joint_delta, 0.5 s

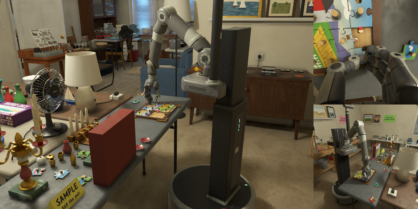R joints -5 46 -11 113 19 23 -41, 557 -35 40, 5 1 -100, 99 15 5, 8, tips 0 -16 175, 30 12 177, 0 15 178, -30 12 177. Torso joints 779. Base. Camera -743 1473 722, 60 -72 -34, -77 -63 -2

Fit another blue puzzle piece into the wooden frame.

R502504502498501497500503t500498500i500503500m500502500r500503500
